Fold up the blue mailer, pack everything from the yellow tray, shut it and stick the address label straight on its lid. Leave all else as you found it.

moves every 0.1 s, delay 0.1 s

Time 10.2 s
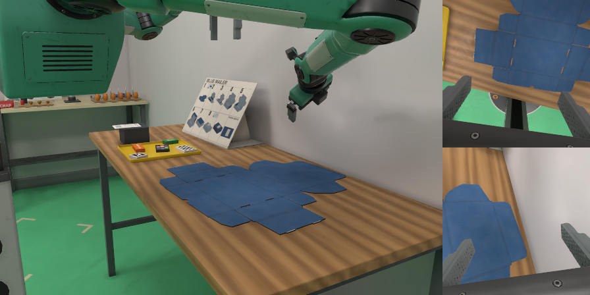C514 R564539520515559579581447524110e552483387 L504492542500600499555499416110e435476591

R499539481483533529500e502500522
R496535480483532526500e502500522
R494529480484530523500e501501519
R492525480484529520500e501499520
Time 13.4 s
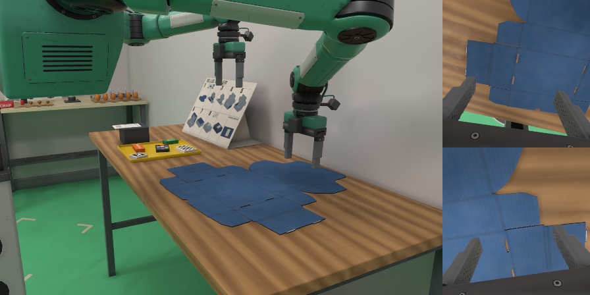C514 R555571495498600503555503417090e553482407 L508529550501600498555498416099e425482596

L503550511500499499497
L503551511e498522496
L504550511500500499497e500520495
L504550511e502521493
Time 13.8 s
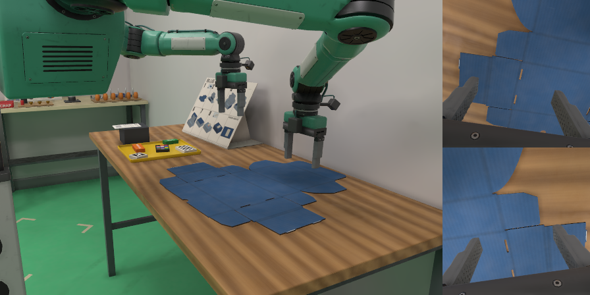C514 R555571495498600503555503417090e553482407 L510552555501600498556497417093e423493594

L503546510e502520493
L502528506500499499500
hold
hold
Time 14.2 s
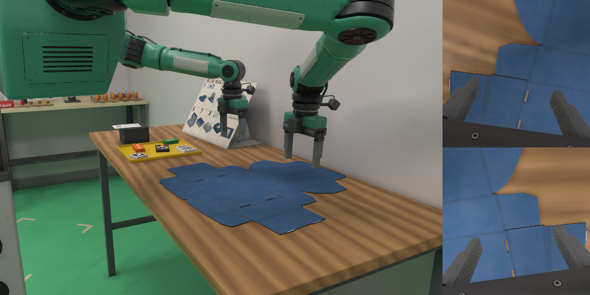C514 R555571495498600503555503417090e553482407 L512571560502600497556496417090e423500592

L499499499500500500500
hold
R499503499 L499503500
R500522499 L500522499
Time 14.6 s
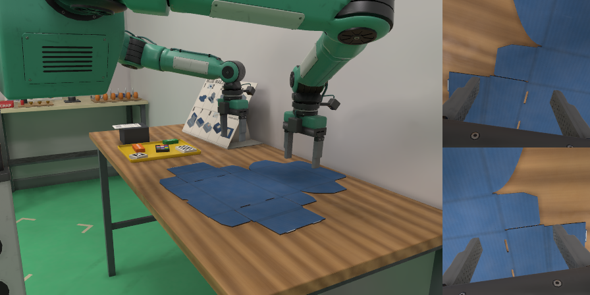C514 R555571495498600503555503417090e553482407 L512571560502600497556496417090e423500592

R500542499 L501543499500501500500
R501553499e493530513 L502554499
R501550499e492528513 L503551499500501500500
R499535499e494519511 L501537499
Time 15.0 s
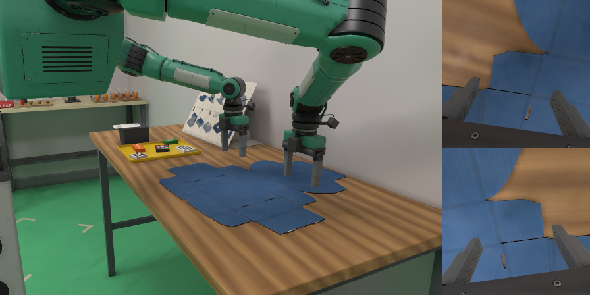C514 R556586495498600502555503417090e551491410 L513587560502600497555497417090e425508588

R499520499 L499522499
R499507499 L499508500
R499505499 L499502499
hold
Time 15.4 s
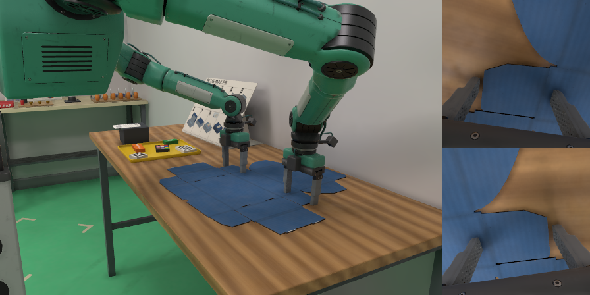C514 R556596495499600503555503417090e549496413 L513598559502600497555496416090e426513585

hold
R497504501 L501503497
R496503503500500501489 L502503495500500501489
L502503495
R497503502500500500500
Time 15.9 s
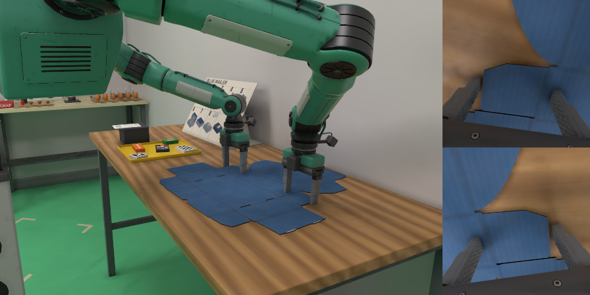C514 R556596495498600503555503417084e549497413 L513598559502600497555496416085e427513585

hold
hold
R496503503500500500506
L501503496500500500506
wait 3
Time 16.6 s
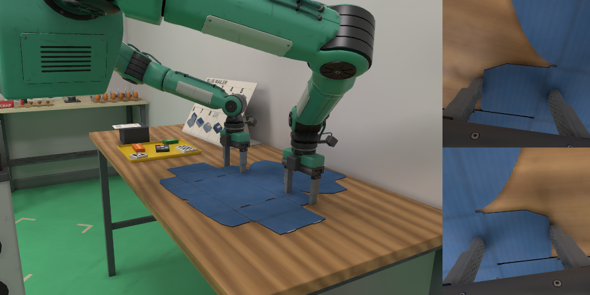C514 R556596495499600503555503416083e549497413 L513598559502600497555497416083e427513585

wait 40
R496503503499500500500 L502503495501500501500
R496500503494500496500 L502500495506500504500
R496498503488500492500 L502498495512500508500
R496497504485500490500 L502497495515500510500e532492484
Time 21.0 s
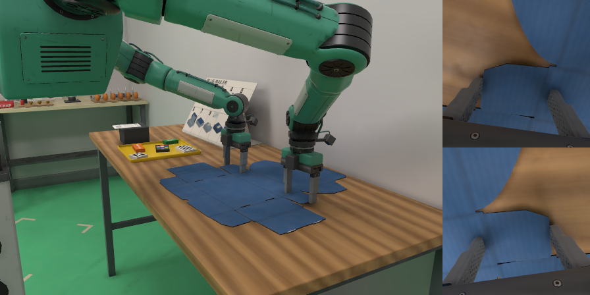C514 R556595495505600493555492417082e549495418 L513596559495600507555508417082e432512583

R496496504486499491500 L502496495514500509500
R495492506496499498500 L503492493504500503500
R494488507507499505500 L504488492493500496500
R492482509514499510500 L506482489485500491500
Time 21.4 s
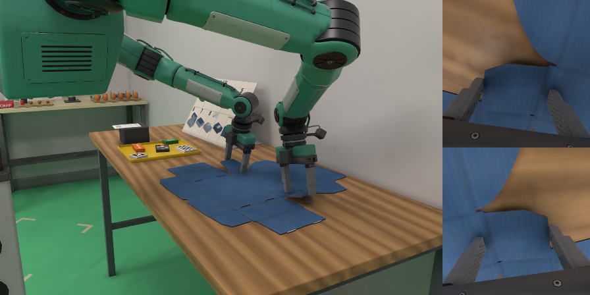C514 R556592496511598483554480418081e548493425 L514594559488598517554521418081e438509580

R491482508516500511490 L504482489483501489490
R497493499516500510500e505501469 L498493498485501489500
R503507490514500509496e502508467 L493507506486500490496
R505518488512500509500 L492518509487500492500
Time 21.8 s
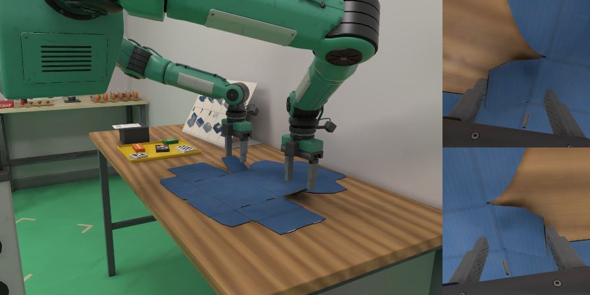C514 R556588495497600505555506417072e551492409 L513590559503600495555494417072e425510588

R505520490511500508500 L493520508489500493500
R502513493507500505500 L495513505493500495500
R500504497503500501500
hold
